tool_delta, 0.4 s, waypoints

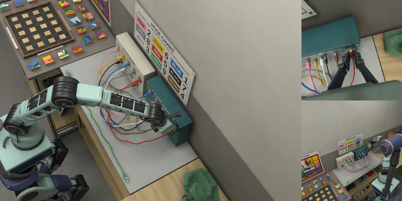R 180 1401 776, 36 91 22, 52 0 -85, 14. Base. Camera 1543, 5 83 56, 100 -6 0

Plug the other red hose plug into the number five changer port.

R498500499500499500515 B500500500
